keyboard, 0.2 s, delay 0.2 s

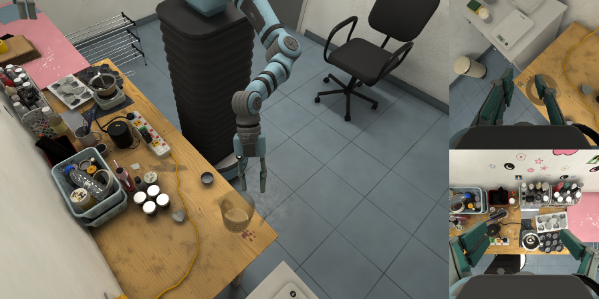R -673 443 880, -26 94 -22, -65 0 76, 120. L 82 661 349, 11 80 -59, -98 17 5, 40. Camera 976, 0 82 58, 100 0 0

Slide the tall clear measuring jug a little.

L> d1 f22 w9 i1 q7 j3
